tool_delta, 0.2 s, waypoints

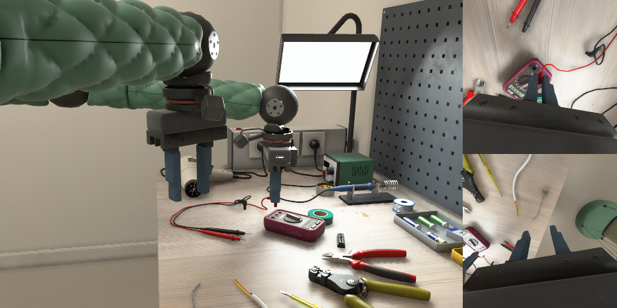R -62 196 560, 0 100 0, -75 0 -66, 41. L 101 315 852, 0 100 0, -2 0 100, 9. Camera 391, 0 25 97, 100 0 0

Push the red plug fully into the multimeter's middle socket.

R500500500500500500500 L497501500500500507491
